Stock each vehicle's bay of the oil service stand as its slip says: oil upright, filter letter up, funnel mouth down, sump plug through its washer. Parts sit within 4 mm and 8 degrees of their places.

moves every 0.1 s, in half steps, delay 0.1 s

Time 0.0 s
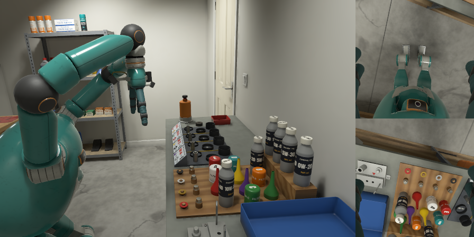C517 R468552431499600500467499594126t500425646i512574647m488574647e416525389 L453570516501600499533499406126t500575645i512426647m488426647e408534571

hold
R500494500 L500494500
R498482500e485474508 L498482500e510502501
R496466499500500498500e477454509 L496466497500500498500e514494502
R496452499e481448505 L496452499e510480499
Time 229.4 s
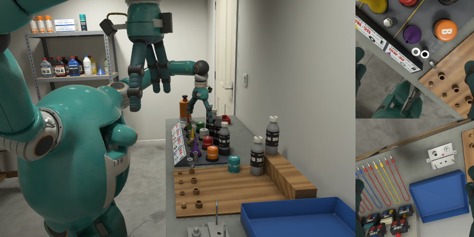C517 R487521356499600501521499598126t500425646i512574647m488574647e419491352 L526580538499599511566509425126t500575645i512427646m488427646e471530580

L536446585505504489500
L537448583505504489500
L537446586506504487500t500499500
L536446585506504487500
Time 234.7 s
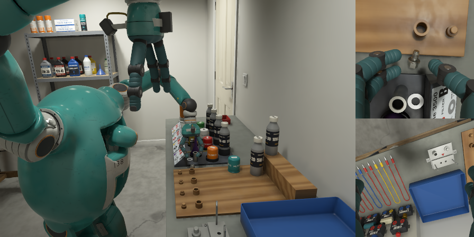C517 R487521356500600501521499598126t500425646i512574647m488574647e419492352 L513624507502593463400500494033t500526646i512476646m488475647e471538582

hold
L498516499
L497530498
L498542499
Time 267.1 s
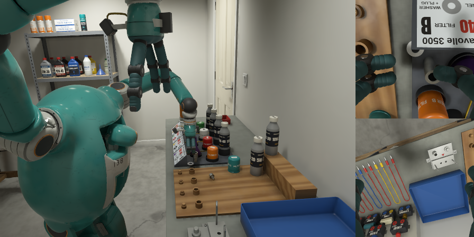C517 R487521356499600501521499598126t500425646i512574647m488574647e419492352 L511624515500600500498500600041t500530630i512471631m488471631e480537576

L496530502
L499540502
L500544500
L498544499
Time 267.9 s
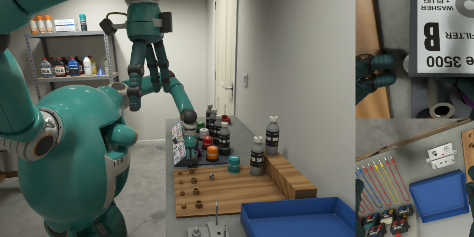C517 R487521356500600501521499598126t500425646i512574647m488574647e419491352 L511638515500600500498500600041t500530630i512471631m488471631e484543574

L500514500
hold
L500504500
L500500500
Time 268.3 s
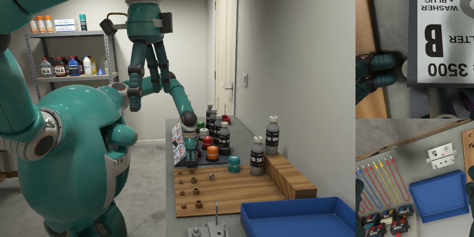C517 R487521356499600501521499598126t500425646i512574647m488574647e419491352 L511641515500600500498500600041t500530630i512471631m488471631e485545573

hold
hold
L500502500
hold
L500502500
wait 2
L500502500t500495500i500505500m500505500
hold
L500502500500500500500i500505500m500505500
Lt500497500i500505500m500505500
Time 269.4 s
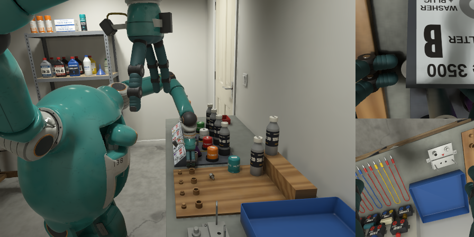C517 R487521356499600501521499598126t500425646i512574647m488574647e419491352 L511641515500600500498500600036t500527629i512474631m488474631e485545573

Li500505500m500505500
Lt500497500i500505500m500505500
Lt500496500i500505500m500505500
Lt500496500i500505500m500505500
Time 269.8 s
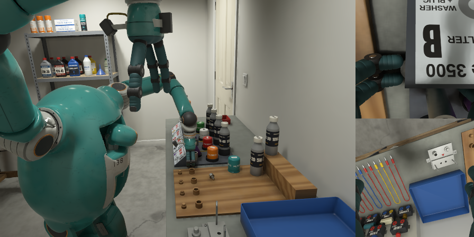C517 R487521356499600501521499598126t500425646i512574647m488574647e419491352 L511641515500600500498500600028t500525629i512480631m488480631e485545573

Lt500496500i500505500m500505500
Lt500495500i500505500m500505500
Lt500499500i500501500m500501500
Lt500497499i500501499m500502499
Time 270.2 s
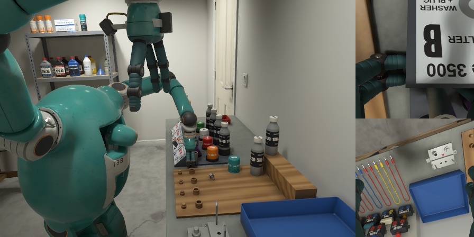C517 R487521356500600501521499598126t500425646i512574647m488574647e419491352 L511641515500600500498500600021t500523630i512485631m488484631e485545573

Li500502498m500502498
hold
Lt500497499
hold
hold
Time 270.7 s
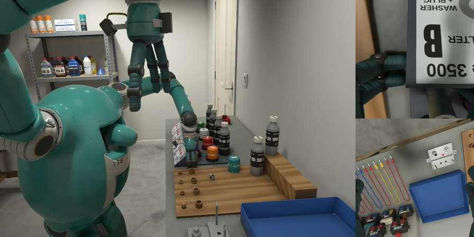C517 R487521356499600501521499598126t500425646i512574647m488574647e419491352 L511641515500600500498500600021t500523629i512485630m488484630e485545573

L501496498
L501488498
L503482499t500495499i500503499m500503499
L503480499
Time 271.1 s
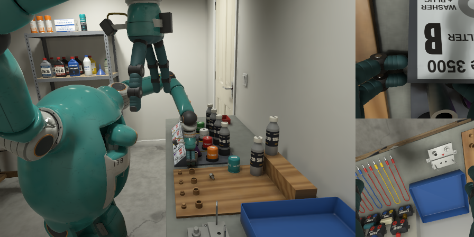C517 R487521356499600501521499598126t500425646i512574647m488574647e419491352 L511639515500600500498500600021t500523630i512485630m488484630e485544574

L503472499
L502460501
L500446500
L500442500
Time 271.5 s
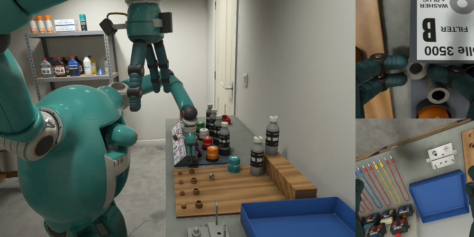C517 R487521356499600501521499598126t500425646i512574647m488574647e419491352 L511631515500600500498500600021t500522630i512485630m488484630e482540575

L502454501500510500500
L503472502500518500500
L505482503502522501500
L507486507502524501500
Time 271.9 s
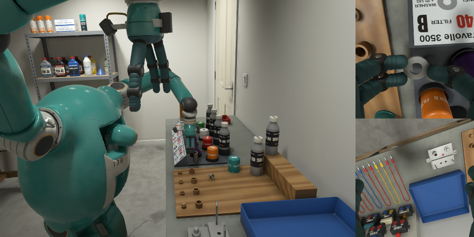C517 R487521356499600501521499598126t500425646i512574647m488574647e419491352 L511623515500600500506500600021t500522630i512485630m488484630e480537576

L511490512500524500500
L512496515500522500500
L512500515500522500500
L513502513500524500500
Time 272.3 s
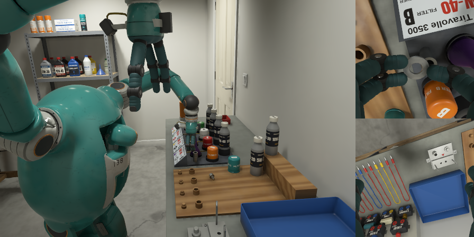C517 R487521356499600501521499598126t500425646i512574647m488574647e419491352 L514622518500600500524500597021t500522630i512485630m488484630e478536577

L515500514500524500500
L514500516500522500500
L510502514500520500500
L510502511500516500500e499492497
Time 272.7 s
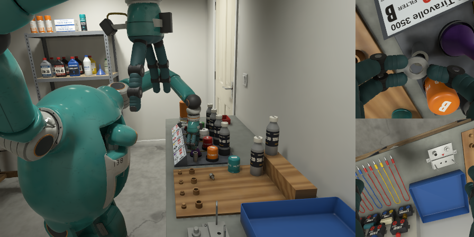C517 R487521356499600501521499598126t500425646i512574647m488574647e419491352 L516622521500600500540500592021t500522630i512485630m488484630e477536578

Lt500495497m500503500e502496497
L503500499500504500500
hold
hold
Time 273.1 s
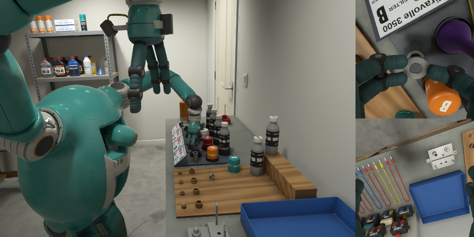C517 R487521356499600501521499598126t500425646i512574647m488574647e419492352 L517622522500600500545500589021t500522630i512484631m488484631e477536578

L499498502
hold
L500502500501498498500
L498504499502494497500
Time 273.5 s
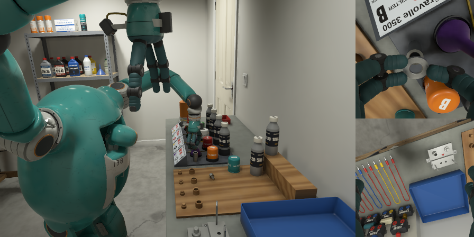C517 R487521356500600501521499598126t500425646i512574647m488574647e419492352 L517622522500600500545500589021t500522630i512484631m488484631e477536578

L498508499503490495500
L498510499504490493500
L498516499503492492500
L498524499
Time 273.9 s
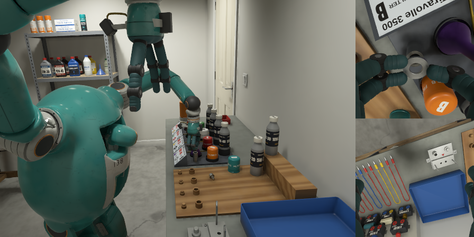C517 R487521356499600501521499598126t500425646i512574647m488574647e419492352 L517624522504600503539496592021t500522630i512484631m488484631e478536578

L499526502501498498500
L499522502
L500512500
L500506500
